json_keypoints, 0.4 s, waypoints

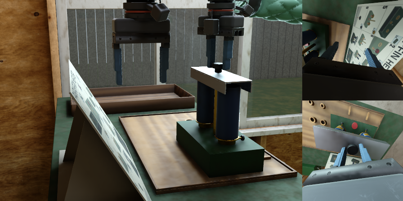R 698 304 258, 0 0 -100, -78 62 0, 39. L 853 513 256, 1 0 -100, 91 42 1, 83. Camera 690 1215 388, 19 -95 -24, -98 -20 -1
{"right": {"points": [698.0, 303.8, 377.8, 721.5, 285.2, 257.8, 675.0, 322.0, 257.7]}, "left": {"points": [852.8, 512.8, 375.6, 900.1, 534.9, 255.9, 806.7, 491.6, 255.3]}}

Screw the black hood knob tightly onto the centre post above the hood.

{"right": {"points": [698.4, 303.6, 377.0, 714.5, 291.3, 257.0, 682.4, 315.6, 257.0]}, "left": {"points": [853.3, 513.8, 375.3, 900.2, 535.1, 255.3, 806.5, 492.5, 255.3]}}
